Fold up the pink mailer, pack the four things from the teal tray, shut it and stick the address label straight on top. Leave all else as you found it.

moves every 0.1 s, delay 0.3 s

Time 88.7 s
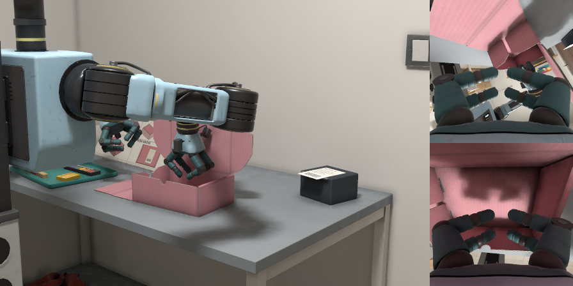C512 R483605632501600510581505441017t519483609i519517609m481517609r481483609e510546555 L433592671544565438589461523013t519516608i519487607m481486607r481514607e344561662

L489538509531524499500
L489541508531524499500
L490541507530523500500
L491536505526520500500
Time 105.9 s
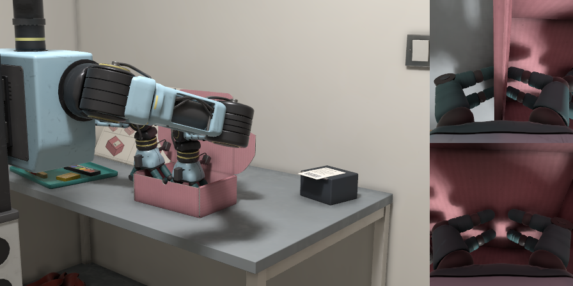C512 R482624630501600509581504442017t519483609i519517610m481516608r481483609e508554555 L455620652509599511580500440010t519514608i519488608m481487608r481514609e376561664

L497499498495500504500
L498499498m500511491
Rm500512511 L498500499498500501500
hold
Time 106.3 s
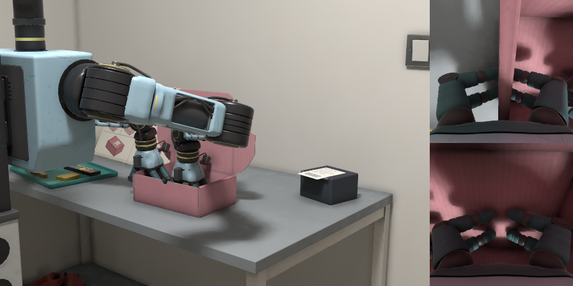C512 R482624630501600509581505442017t519483609i519517610m481515608r481484609e508554555 L454620653506599509580501440003t519511606i519492606m481491607r481511608e376561664

hold
L499500499500500502500t500494496i500508495m500509492r500487487
Rm500513511 L500500499t500496498i500505498m500506495r500490491
L500503499501500503500t500498499i500502500m500504497r500492493
L500505499501500503500t500499500i500501501m500503498r500494494
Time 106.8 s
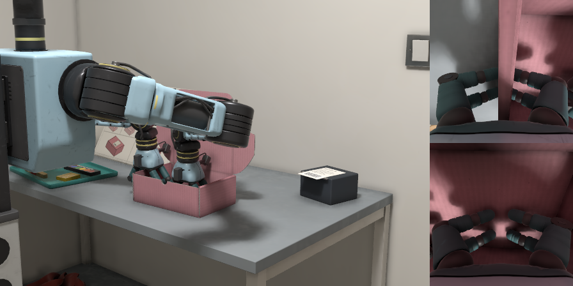C512 R482624630501600509581505442017t519483609i519517610m481515608r481483609e508554555 L453620652504600507580500440003t519511606i519492605m481492607r481511609e376561664

Rm500513511r500500501 L499509499i500500502m500502499r500495495
L499512499t500500501i500500502m500501499r500496496
L499514499r500497497
L499514499t500501500r500498499
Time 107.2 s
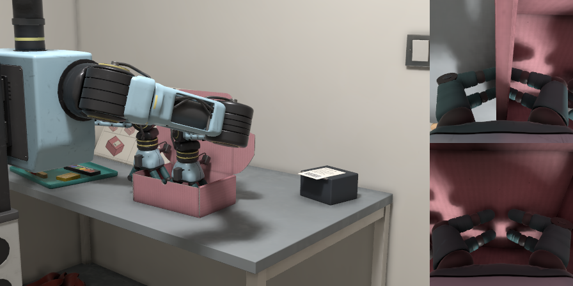C512 R482624630501600509581505442017t519483609i519517610m481516608r481483609e508554555 L453620652502600508580503441004t519511606i519491606m481490607r481511608e377561663

Rm500513511 L499514500m500501500r500499501
L499515500t500501501i500502498m500502499
hold
Lm500502499r500499500
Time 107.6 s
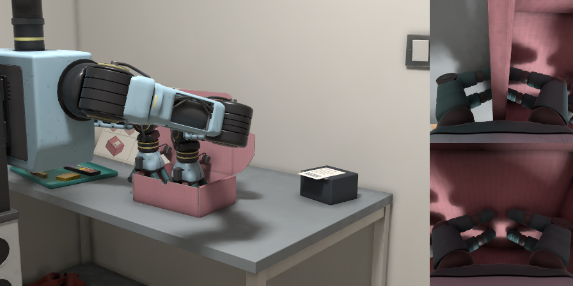C512 R482624630501600509581505442017t519483609i519517610m481516608r481483609e508554555 L453622652501600508580504441006t519512607i519489608m481489607r481510606e378562663

Li500502499
Rm500514511
hold
hold
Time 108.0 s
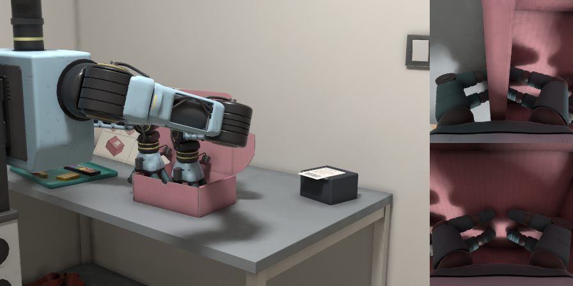C512 R482624630501600509581505442017t519483609i519517610m481516608r481483609e508554555 L453623652501600507580504441008t519513608i519489607m481489607r481511607e378562663

hold
R501501501500500500500 L501501501500500500500
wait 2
Li500502499m500502499
Rm500512508
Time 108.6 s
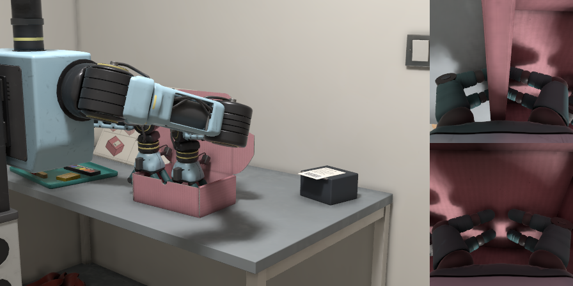C512 R482624630501600509581504442017t519483609i519517610m481517609r481483609e507554556 L453622652500600507580504441008t519513608i519489608m481489607r481511607e379562663

Rm500511507 L500503500
L499505500
Rm500510506 L498508501501501500500
L498510501
Rm500510505 L498513501
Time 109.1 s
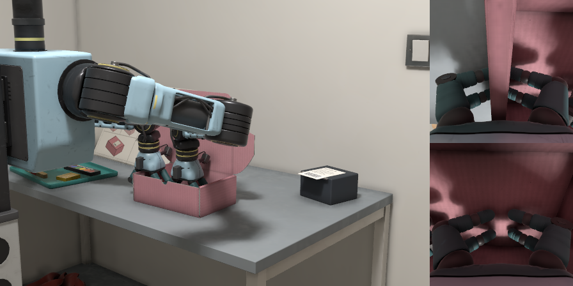C512 R482623631501600508581504442017t519483609i519517610m481518612r481483609e507554556 L454622652501600507580504441008t519513608i519489608m481489607r481511607e379562663

L498514500
Rm500509504 L498515500
hold
Rm500509504 Lm500501500
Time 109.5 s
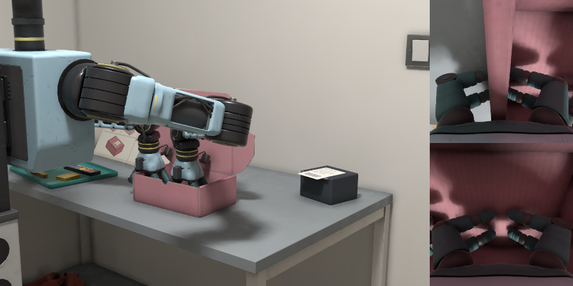C512 R482623630501600509581504442017t519483609i519517610m481518612r481483609e507554556 L453622652501600508580504440007t519513608i519489608m481489607r481511607e378562663

Rm500509504
Rm500509504
Rm500508504
Rm500508504
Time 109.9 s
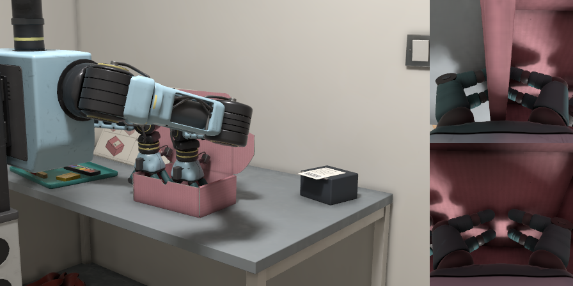C512 R482623630501600509581504442017t519483609i519517610m481518611r481483609e507554556 L453623652500600507580504440007t519513608i519490607m481489607r481511607e379562663

L498513501r500499500
L498508501t500502500i500499500m500499500r500501500
Rm500507504 L498503501t500505501i500494501m500495501r500505501
L498501501t500506502i500491502m500492502r500508502
Rm500507504 L498500501m500492502r500508502
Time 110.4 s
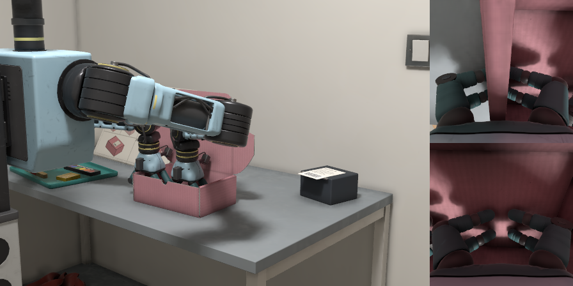C512 R482623630501600509581504442017t519483609i519517610m481518610r481483609e507554556 L453623652500600507580504440007t519513608i519489607m481489607r481511607e379562663

L498498500t500503500i500495501m500495501
L499496500
L499489500t500501500r500501500
Rm500506504 L500481499
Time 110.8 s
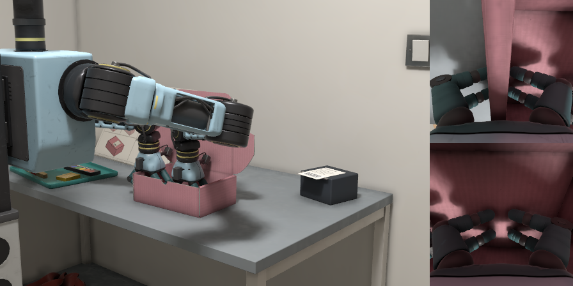C512 R482624631501600509581504442017t519483609i519517610m481518609r481483609e508554556 L453622652500600508580505440020t519519609i519482609m481483609r481518609e378562663

Rm500505504 L500467499
R501501499 L499455500t500504500i500495500m500495500r500504500
R501490499 L493447506t500515508i500484509m500484509r500516509
R501476499m500504504 L485446516t500522519i500472522m500472522r500528522
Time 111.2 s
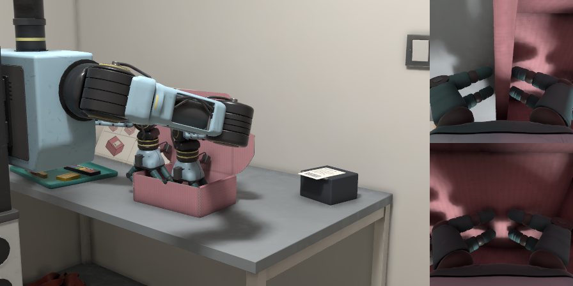C512 R482623631501600509581504442017t519483609i519517610m481518609r481483609e508554555 L453619653501600508580504440024t519520609i519480609m481480609r481520609e378561663

R500455500m500502502 L471455531499500500500t500535520i500464520m500464520r500536520
R499438499m500496498 L458466543498500500500t500530513i500470513m500470513r500530513
R502429497501497500500m500495497 L449476552
R507429493501493500500m500495497 L445481556498500501500t500509500i500489500m500489500r500511500
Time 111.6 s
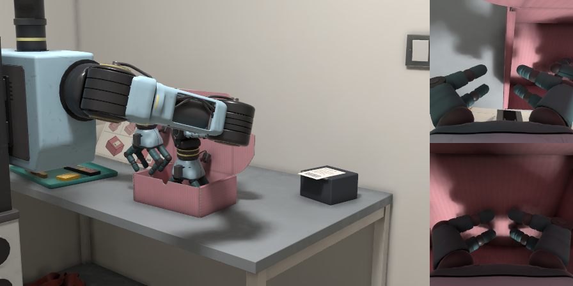C512 R483621631501600509581505442017t519483609i519517610m481522612r481483609e508553555 L451604655501600508580504440051t519534619i519467619m481467619r481533619e376555666

R518438486504484501500 L445482558
R530449478507476501500 L445482557498500501500
R540459471510468501500 L445482557i500499500m500499500r500501500
R546466467511463501500 L445482556499500501500
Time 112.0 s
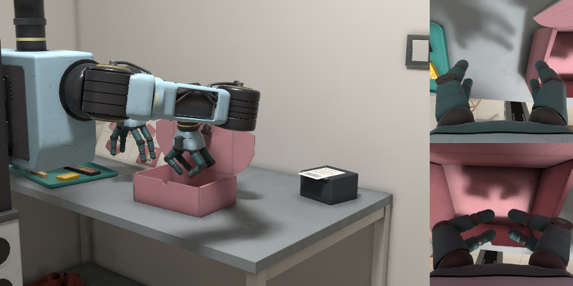C512 R483600630501599510583505444017t519483609i519517610m481518610r481483609e511544553 L436594670502600506580502440111t519564631i519437632m481437632r481563632e360549669

R549469466512460501500 L445481557499500501500
R550470466512460501500 L445482558499500501500
R549471466512460501500 L445482558499500501500
R547473467512461501500 L445483557499500501500
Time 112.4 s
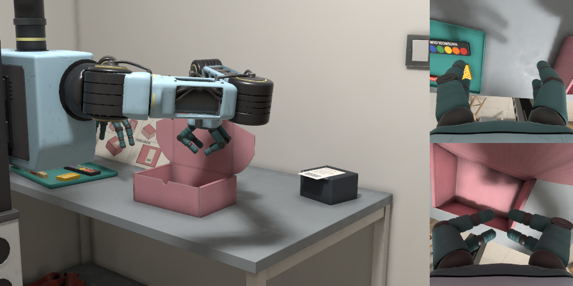C512 R494585623494598519596511474017t519483609i519517610m481517610r481483609e517539538 L418588690501600504580501440112t519566631i519434631m481434631r481566631e344544667

R540477472510467501500 L446483554499500501500
R531482478508474501500 L450484551499500501500
R519488487505484500500 L460487541
L471491530
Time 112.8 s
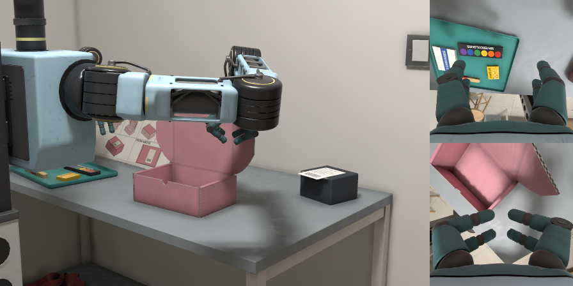C512 R510575612482594528597513521017t519483609i519517610m481517610r481483609e519538522 L400582709501600501580500439112t519566631i519434631m481434631r481566631e337540665

R503498497 L483495517
R501499498500499500500
hold
L499499499
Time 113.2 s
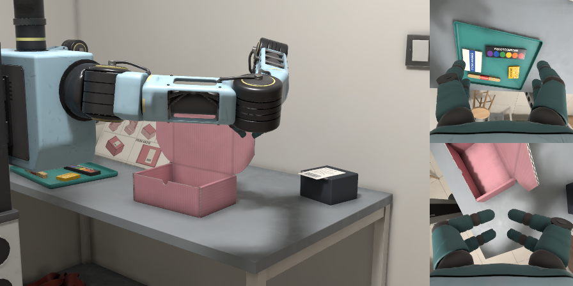C512 R518570607475592529590511542017t519483609i519517610m481517610r481483609e519537517 L387578723501600500580499439112t519566631i519434631m481434631r481566631e338538665

R499500499
hold
hold
hold
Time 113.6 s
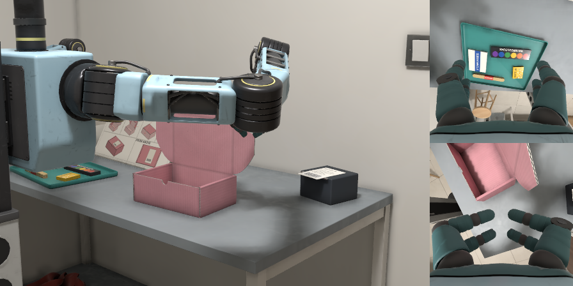C512 R519570607474592529589511544017t519483609i519517610m481517610r481483609e519537517 L384577726500600500580500439112t519566631i519434631m481434631r481566631e338538666

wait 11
Rt500498502i500501502m500501502r500499502
Rt500490512i500510512m500510512r500490512
Rt500474521i500528521m500528521r500472521
Rt500459518i500539519m500539519r500461519
Rt500464510i500535511m500535511r500465511
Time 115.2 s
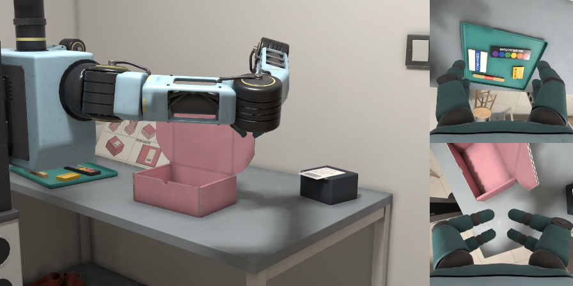C512 R518570607474592529589511544018t519483610i519517610m481517610r481483610e519537517 L384577726500600500580500439112t519566631i519434631m481434631r481566631e338538666

Rt500479502i500526502m500527502r500473502
Rt500490499
Rm500507499r500493499
hold
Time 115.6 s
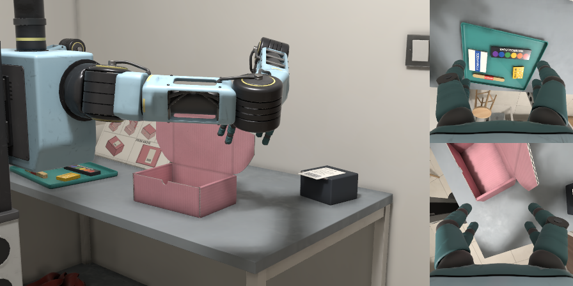C512 R518570607474592529589511544100t519440632i519556632m481556632r481444632e519537517 L384577726500600500580500439112t519566631i519434631m481434631r481566631e338538666

Rt500511500i500488500m500489500r500512500 L495504499t500489500i500511500m500511500r500489500
Rt500512500m500488500 L486513501500502500500t500488500i500512500m500512500r500488500
Rt500511500i500488500m500489500r500512500 L477523503500504500500t500489500i500511500m500511500r500489500
Rt500511500i500489500m500489500r500511500 L471529505500506500500t500494499i500510499m500510499r500490499
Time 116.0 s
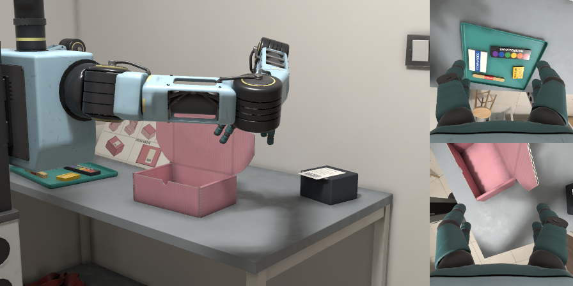C512 R518570607474592529589511544112t519435631i519565631m481566631r481434631e519537517 L384577726500600500580500439112t519565631i519434631m481434631r481566631e338538666

Rt500511500i500489500m500489500r500511500 L469533506500506500500t500496500i500503500m500504500r500496500
Rt500511500i500489500m500489500r500511500 L468533506500506500500t500496500i500504500m500504500r500496500
Rt500511500i500489500m500489500r500511500 L468533506500506500500t500496500i500504500m500504500r500496500
Rt500511500i500489500m500489500r500511500 L469533505500506500500t500490501i500514501m500514501r500486501
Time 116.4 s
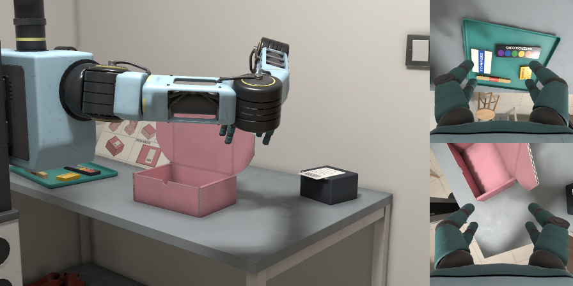C512 R518570607474592529589511544083t519451631i519550631m481551631r481450631e519537517 L376585727500600500577500436087t519552631i519448631m481448631r481552631e334539664

Rt500511500i500489500m500489500r500511500 L469532505500506500500t500497500i500503500m500504500r500496500
Rt500512500i500488500m500489500r500512500 L471530504500506500500t500502500i500498500m500498500r500502500
Rt500505500i500494500m500489500r500510500 L476524504500505500500m500494499r500506499
Rt500505500i500494500m500495500r500505500 L485514502i500496499
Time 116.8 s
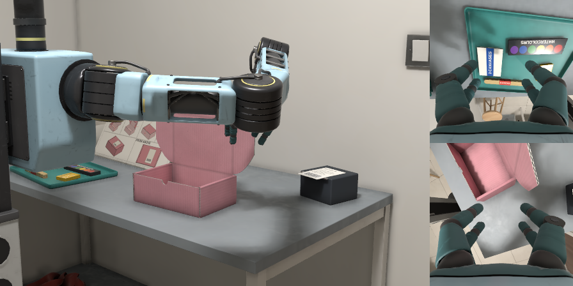C512 R518570607474592529589511544056t519465631i519537631m481538631r481463631e519537517 L366596729500600499572500431072t519545632i519456632m481456632r481544632e330540662

Rt500501499i500499499
Rt500506498i500492498m500494498r500507498 L498501499
Rt500501500i500497500m500497500r500502500
Rt500504500i500494499m500493499r500506499
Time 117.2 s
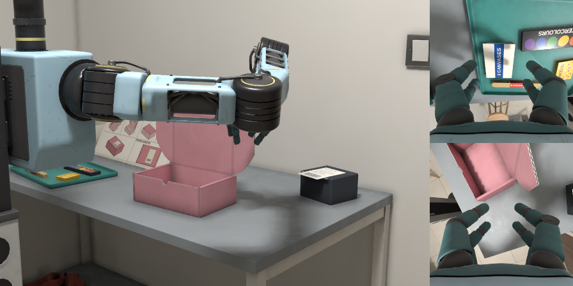C512 R518570607474592529589511544039t519473631i519528632m481528632r481472632e519537517 L359604731500600499568499427080t519548631i519452631m481452631r481548631e329542661

Rt500498501i500501501m500500501r500499501 L500500499
Rm500501500r500499500 L500511499
L500523498
Ri500501500 L500529498
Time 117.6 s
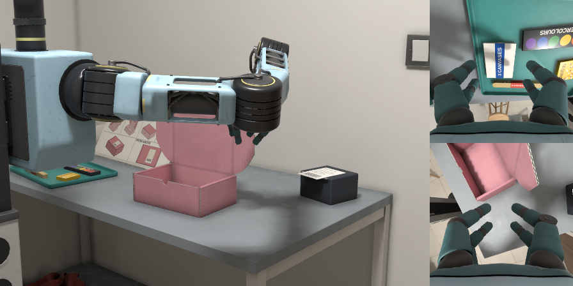C512 R518570607474592529589511544031t519477631i519523631m481524631r481477631e519537517 L359604731500600499568499427081t519548631i519451631m481451631r481549631e329542661

L500529498
L500526498
L500522498
L500514499501500500500
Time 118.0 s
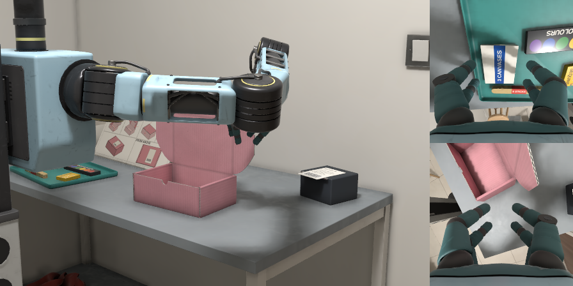C512 R518570607474592529589511544035t519474631i519525631m481525631r481475631e519537517 L359611731500600499568499427081t519548631i519451631m481451631r481549631e330543661

L500507499
hold
Lt500496500i500505500m500505500r500495500
hold
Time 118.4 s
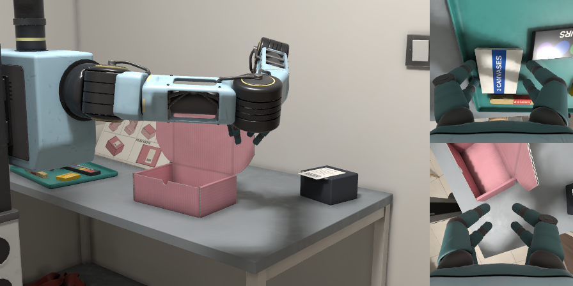C512 R518570607474592529589511544035t519474631i519525631m481525631r481475631e519537517 L359618731500600499568499427081t519548631i519451631m481451631r481549631e331546661

Lt500496500i500506500m500505500r500495500
Lt500496500i500505500m500505500r500495500
Lt500495500i500505500m500505500r500495500
Li500505500m500505500r500495500
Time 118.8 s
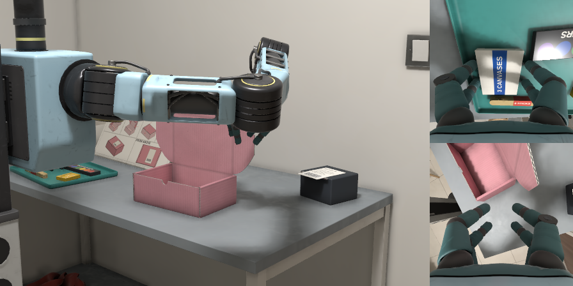C512 R518570607474592529589511544035t519474631i519525631m481525631r481475631e519537517 L359618731500600500568500427075t519545631i519455631m481455631r481545631e331546661

Lt500495500i500501500m500501500r500499500
Lt500497500i500506500m500506500r500494500
Lt500493499i500513499m500513499r500487499
Lt500489499i500520498m500520498r500481498
hold
Li500518498m500518498
hold
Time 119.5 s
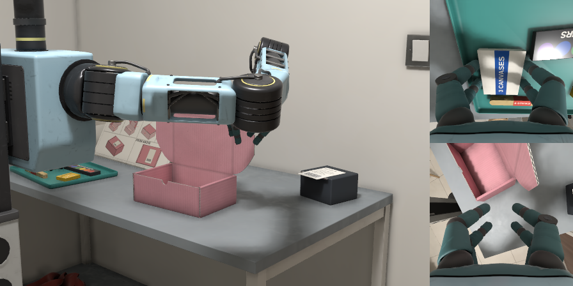C512 R518570607474592529589511544035t519474631i519525631m481525631r481475631e519537517 L359618731500600500568500427065t519541631i519459631m481459631r481540631e331546661

hold
L501481497
L505465494
L517459481500499500500
L532466467500498500500
L545475454500497500500
L553482447500497500500
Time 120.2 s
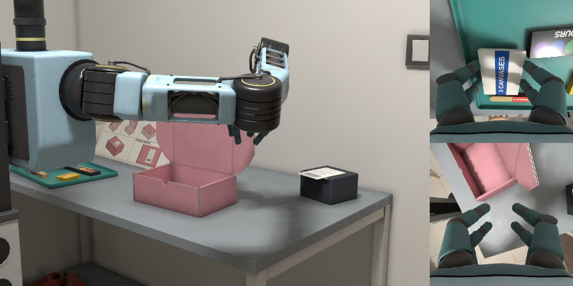C512 R518570607474592529589511544035t519474631i519525631m481525631r481475631e519537517 L359616731500600500568500427064t519540631i519460631m481460631r481540631e330544661

L556486443499496500500
L557487442
L557487442499496499500
L558487442499496499500e515505509
